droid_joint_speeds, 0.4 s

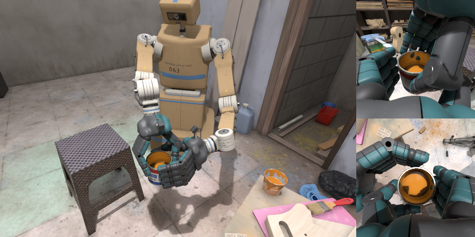R joints 92 4 46 14 -86 82, 865 39 187, 37 22 -90, 53 -85 1, 87, tips 0 -57 180, 43 56 184, 14 56 184, -14 56 184, -43 56 184. L joints 64 21 57 92 -56 16, 866 47 178, 49 -85 -17, -87 -50 0, 105, tips 0 68 180, 43 -63 184, 14 -63 184, -14 -63 184, -43 -63 184. Torso joints 69. Camera 1368 196 697, -84 -15 -53, -18 98 1

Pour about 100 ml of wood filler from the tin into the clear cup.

[0.00, 0.00, 0.00, 0.00, 0.00, 0.00, 0.54, 0.000, 0.000, 0.000, 0.000, 0.000, 0.000, 0.000, 0.000, 0.000, 0.000, 0.000, 0.000, 0.000, 0.000, 0.000, -0.02, 0.00, 0.05, -0.05, 0.02, 0.04, 0.51, 0.000, 0.000, 0.000, 0.000, 0.018, 0.000, 0.000, 0.005, 0.000, 0.000, 0.005, 0.000, 0.000, 0.007, 0.000, 0.000]
